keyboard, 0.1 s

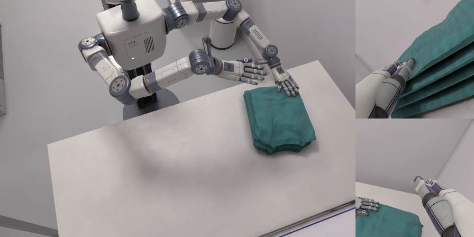R 213 949 689, 33 92 20, 94 -31 -14, 30, tips 55 104 74, 27 144 97, 5 154 102, -18 145 97, -40 123 85. L 519 1325 848, 20 87 -45, -33 50 80, 29, tips 55 -104 74, 26 -143 97, 4 -153 102, -18 -148 92, -40 -123 85. Base. Camera 1333, -3 89 46, 100 4 0

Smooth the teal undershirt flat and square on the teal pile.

R> x1 L> x15 index 1 -1 -1 ring 0 2 4
